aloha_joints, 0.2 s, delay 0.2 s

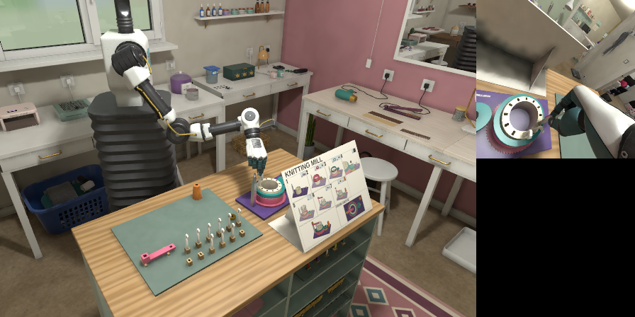R joints 27 9 75 -32 -94 76, 497 -407 950, 0 -8 -100, 10 -99 8, 0, tips 15 39 124, 16 54 126, 6 45 63, -10 43 56, -22 42 51. Torso joints 446. Base. Camera 224 -1509 1672, 14 85 -51, 99 -15 2
[0.465, 0.160, 1.307, -0.564, -1.639, 1.326, 0.00, 0.015, 0.039, 0.124, 0.016, 0.054, 0.126, 0.006, 0.045, 0.063, -0.010, 0.043, 0.056, -0.022, 0.042, 0.051, 0.446, 0.000, 0.000, 0.000]

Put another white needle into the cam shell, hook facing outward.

[0.457, 0.151, 1.284, -0.583, -1.609, 1.348, 0.00, 0.016, 0.049, 0.121, 0.018, 0.043, 0.122, 0.006, 0.045, 0.063, -0.010, 0.043, 0.056, -0.021, 0.041, 0.051, 0.446, 0.000, 0.000, 0.000]
